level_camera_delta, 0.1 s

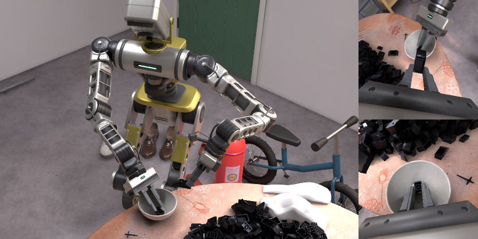R -62 1181 1137, 54 65 -53, -71 0 -71, 18. L 51 1085 1158, -55 79 -27, 14 40 90, 24. Camera 1210, 1 58 81, 100 -1 0

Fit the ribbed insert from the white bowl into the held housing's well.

R500489500500500500482 L499502500500500501476
